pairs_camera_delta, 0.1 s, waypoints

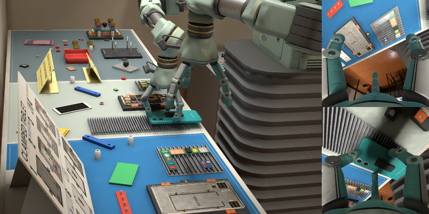R 10 15 1639, -5 92 39, 97 -4 24, 76, tips 0 -46 147, 39 20 147, -42 23 147. L 82 -28 1295, -6 92 39, -22 -39 89, 142, tips 0 82 147, 71 -41 147, -71 -41 147. Base. Camera 696, 6 -92 -39

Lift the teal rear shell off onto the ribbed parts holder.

R: position x=-1 y=+7 z=+3 rotation rx=+0.1 ry=-0.5 rz=+0.0 grip=-15 thumb thumb_x=+0 thumb_y=+10 thumb_z=-2 index index_x=-18 index_y=-8 index_z=-5 middle middle_x=+19 middle_y=-9 middle_z=-4 | L: position x=+0 y=-1 z=+0 rotation rx=+0.0 ry=+0.0 rz=+0.0 | base forward=-1 left=+0 turn_left=+0.0
